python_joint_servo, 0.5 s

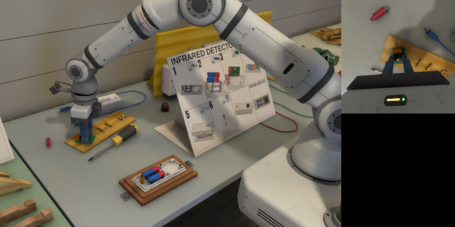R joints -33 54 77 1 49 -9, 604 360 23, 0 1 -100, 67 -74 -1, 25. Torso joints 502. Base. Camera -181 774 631, 62 -60 -51, -66 -74 6
arm.servo_j([-0.582, 0.937, 1.343, 0.010, 0.856, -0.157])
arm.gripper.move(0.025)
torso.move(0.502)
base.move(0.000, 0.000, 0.000)

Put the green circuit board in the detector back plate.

arm.servo_j([-0.582, 0.937, 1.342, 0.010, 0.856, -0.158])
arm.gripper.move(0.000)
